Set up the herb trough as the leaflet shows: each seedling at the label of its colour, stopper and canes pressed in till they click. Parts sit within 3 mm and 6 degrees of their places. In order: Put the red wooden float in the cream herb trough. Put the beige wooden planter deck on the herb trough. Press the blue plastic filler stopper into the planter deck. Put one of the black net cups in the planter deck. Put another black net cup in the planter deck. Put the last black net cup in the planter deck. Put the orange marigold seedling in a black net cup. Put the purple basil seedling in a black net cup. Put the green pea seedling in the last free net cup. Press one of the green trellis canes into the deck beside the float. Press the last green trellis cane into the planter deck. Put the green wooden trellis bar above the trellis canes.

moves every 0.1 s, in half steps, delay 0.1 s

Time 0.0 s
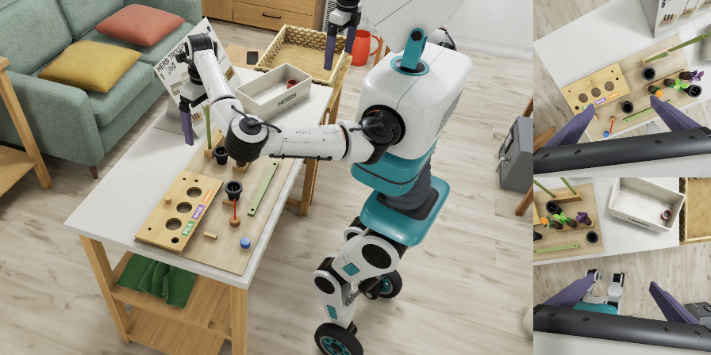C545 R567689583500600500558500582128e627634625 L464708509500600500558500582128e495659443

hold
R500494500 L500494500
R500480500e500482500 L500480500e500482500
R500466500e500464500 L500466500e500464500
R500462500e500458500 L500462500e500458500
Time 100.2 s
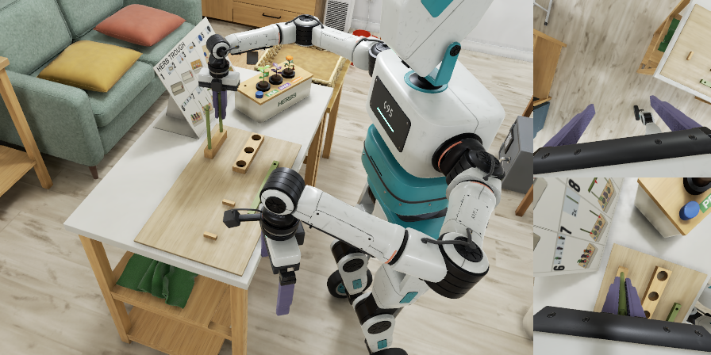C545 R470740571500600500599500483011e540671598 L511700378500600500478500598128e581650356

R502424504
R503424514
R512436541
R520452567
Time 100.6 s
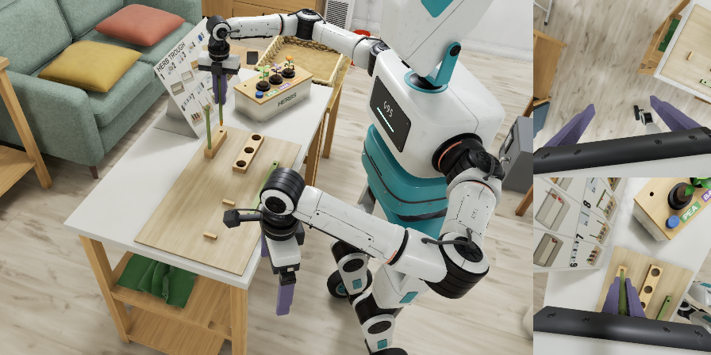C545 R471724575500600500599500483011e541666600 L511700378500600500478500598128e581650356

R528468588
R534478599
R540482602
R543482601
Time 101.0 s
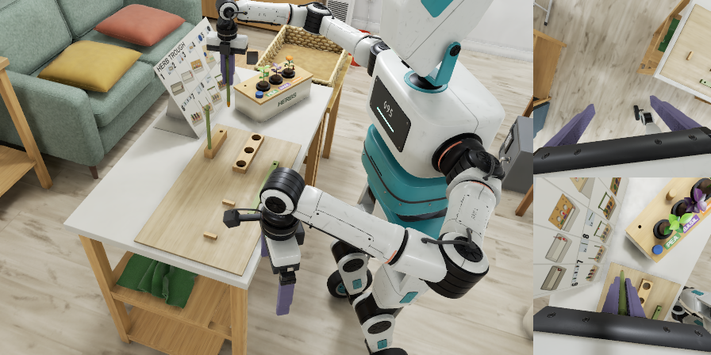C545 R478718596500600499599500483011e551665607 L511700378500600500478500598128e581650356

R545484599
R550484597
R554482595
R555482594
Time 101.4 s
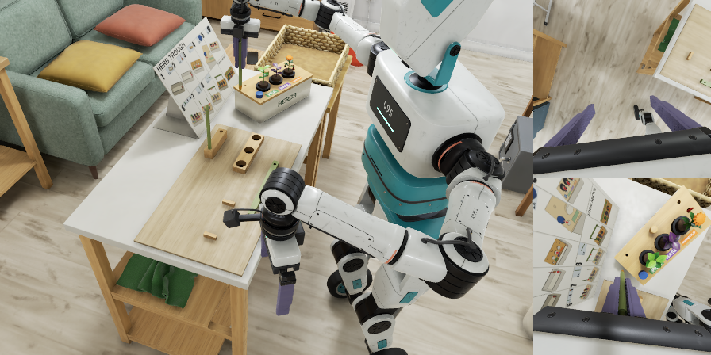C545 R488714617500600499599500484011e562664612 L511700378500600500478500598128e581650356

R559482592
R562482589
R568484586
R569488585
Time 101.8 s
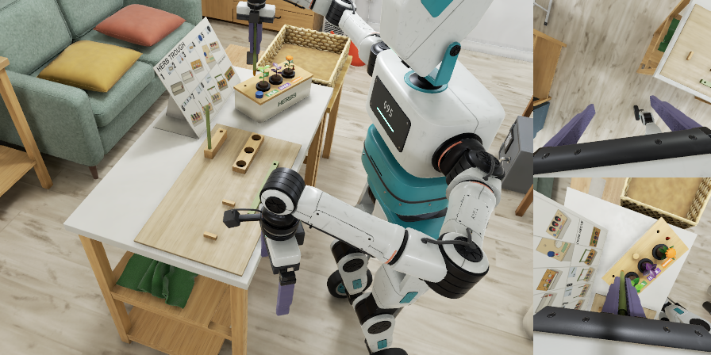C545 R502711637500600499599500483011e571663616 L512700378500600500478500598128e581650356

R572496582
R574504579
R577514576e543506509
R578524572e541510508
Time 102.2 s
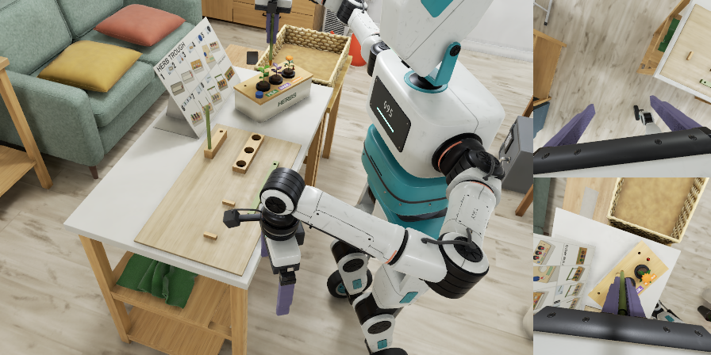C545 R518711654500600499599500483011e581663618 L512700378500600500478500598128e581651356

R566526561
R553520546
R531510526
hold
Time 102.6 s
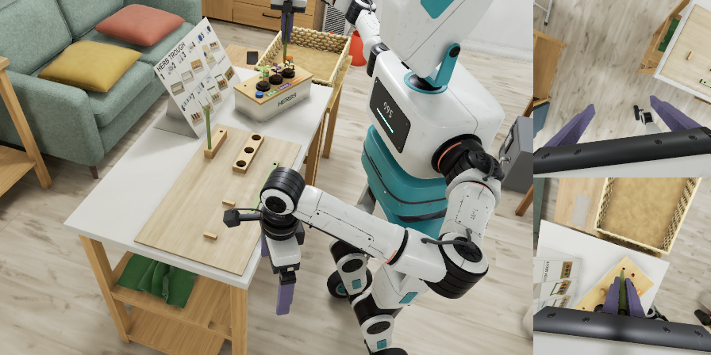C545 R529716664500600499599500483011e587663618 L512700378500600500478500598128e581651356

R500500500
hold
R500502500
R500508500
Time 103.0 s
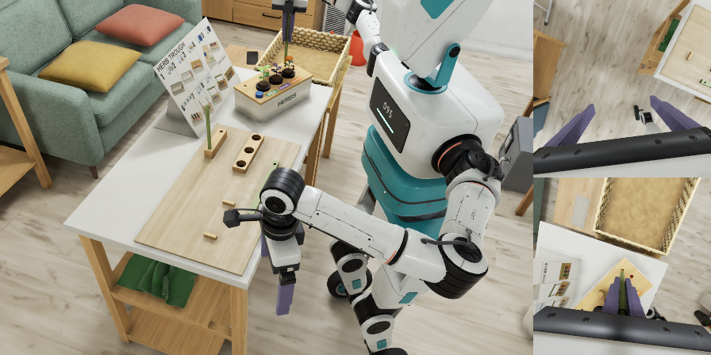C545 R529716664500600500599500483011e587663618 L512700378500600500478500598128e581651356

R501516499
R499518499
R499516499
R500516500
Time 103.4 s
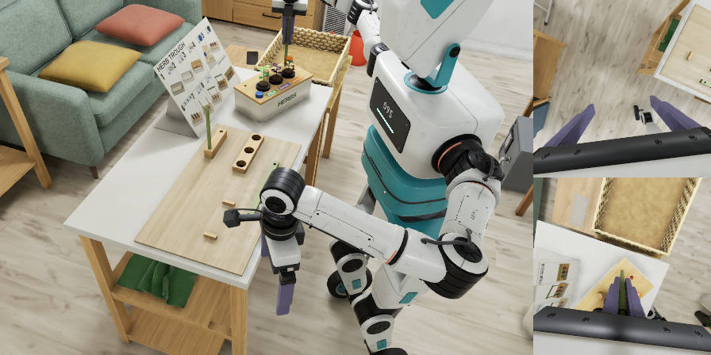C545 R529719664500600500599500483011e588664619 L512700378500600500478500598128e581651356

R500514500
R500508500
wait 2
R500510500
R500518500
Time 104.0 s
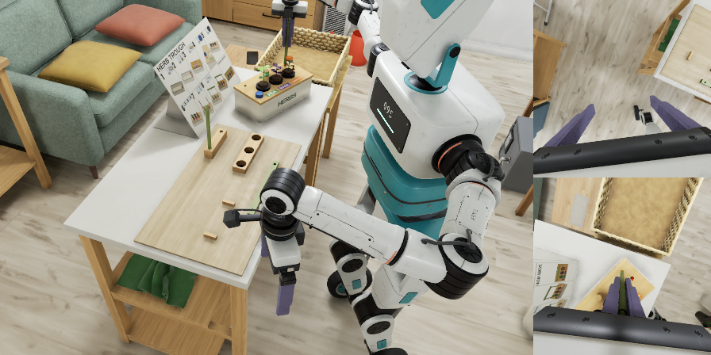C545 R529721664500600500599500483011e588664619 L512700378500600500478500598128e581651356

R500522500
R499524501
R499526501
R499524501
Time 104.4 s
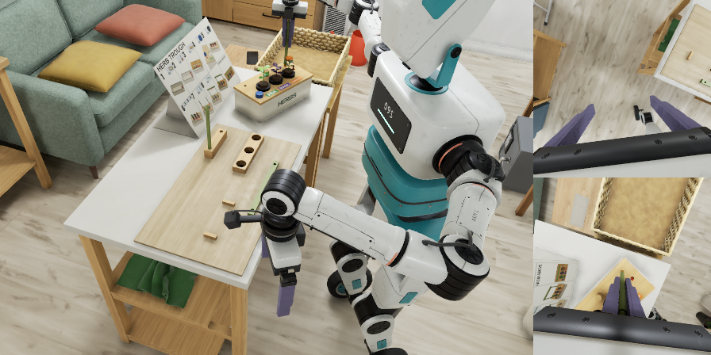C545 R529721664500600500599500483011e588663619 L512700377500600500478500598128e581651356

R499514501
R499504501
R500496500
R500490500
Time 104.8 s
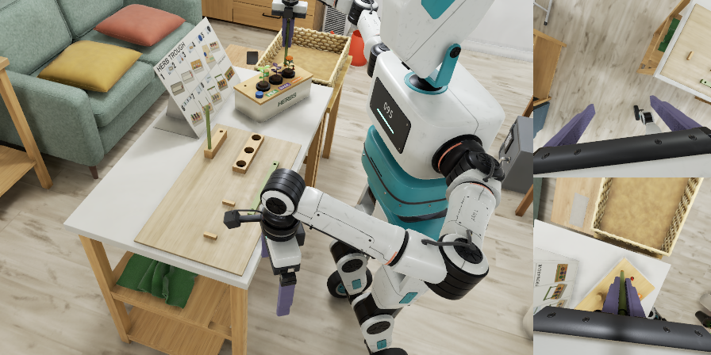C545 R529721664500600500599500483011e588664619 L512700378500600500478500598128e581651356

hold
hold
R500496497
hold
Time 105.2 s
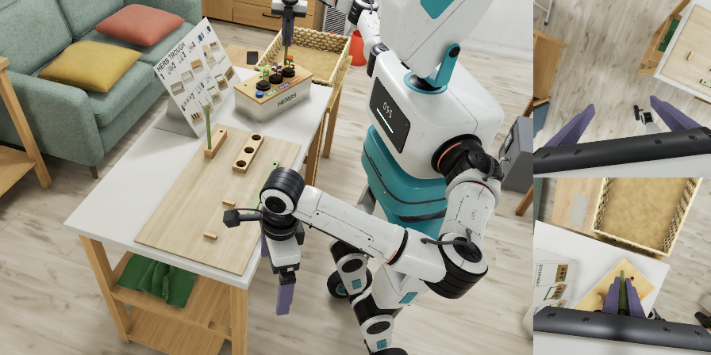C545 R529720664500600501599500483011e588663619 L511700378500600500478500598128e581651356

hold
R500502497
R498508496497500500528
hold
R499502499
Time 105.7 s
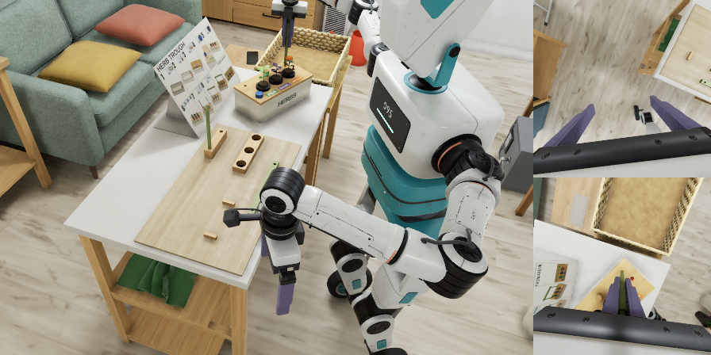C545 R529721664500600500599500483028e588663619 L512700378500600500478500598128e581651356

hold
hold
hold
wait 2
R496490466e520506502
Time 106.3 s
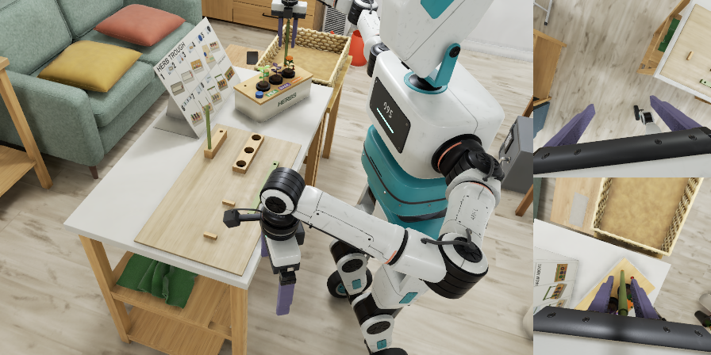C545 R529721664500600500599500483039e588663619 L512700378500600500478500598128e581651356

R491482430500498500500e538506503
R492486406500494500500e545504501
R490494396500490500500e538504500
R489500390499488499500e528506499
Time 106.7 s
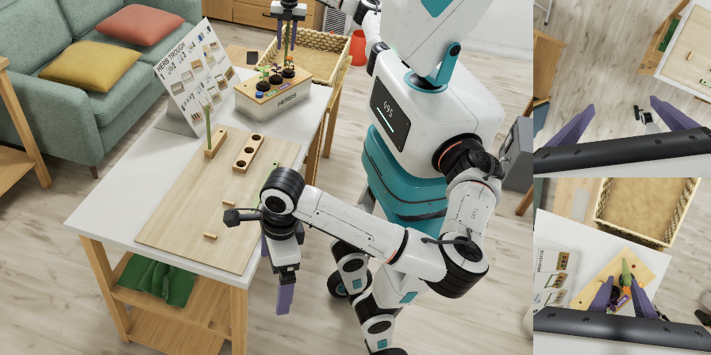C545 R527719649500600501599500486039e596664619 L512700378500600500478500598128e581651356

R488500389497488500500e517506496
R485500389497488500500e504502498
R482500389497488500500e494500500
R480504389497488500500e483500501
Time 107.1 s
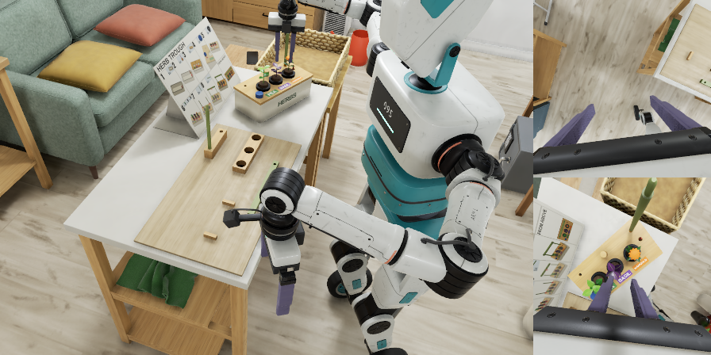C545 R524718622500600501600500497039e598665618 L512699378500600500478500598128e581650356

R478508391499488499500e472500501
R474510392499488499500e460498502
R470512394497490500500e449496499
R466514395497490500500e439496498
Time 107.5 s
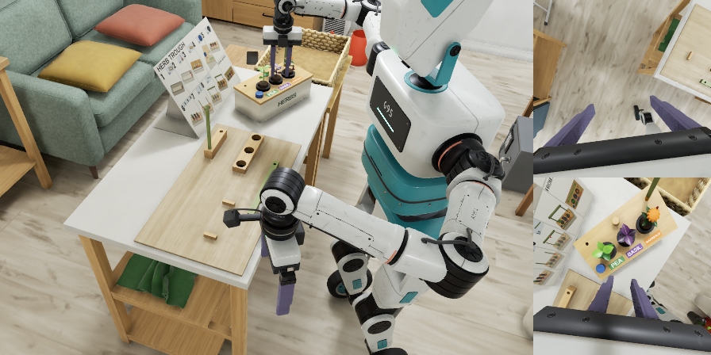C545 R518721599500600501600500505039e590665619 L512700378500600500478500598128e581650356

R460516398497488500500
R455516401497488500500
R450514403497488500500
R445514406500488500500
